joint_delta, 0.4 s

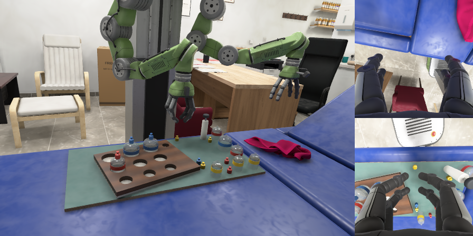R joints -24 -37 47 106 111 158 55, 313 -87 821, 0 -1 -100, 16 99 -1, 19, tips 19 -18 146, 18 17 146, -18 17 146, -18 -17 146. L joints 43 -21 81 53 60 -148 108, 376 475 883, 0 -1 -100, 0 -100 1, 126, tips 18 74 147, 18 -74 147, -18 -74 147, -18 74 147. Torso joints 678. Base. Camera 1033 -566 1134, -79 51 -34, 52 85 7

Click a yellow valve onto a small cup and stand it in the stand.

R501501500499501500500501t500500500i500501500m500500500r500500500 L499502498499498501500500 B500509508
